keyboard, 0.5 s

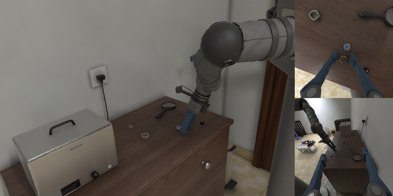R 271 324 1159, -66 28 -69, -73 -6 68, 124. L 130 528 843, -31 93 21, 57 0 82, 42. Camera 553, -3 41 91, 100 8 0

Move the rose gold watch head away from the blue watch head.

L> f3
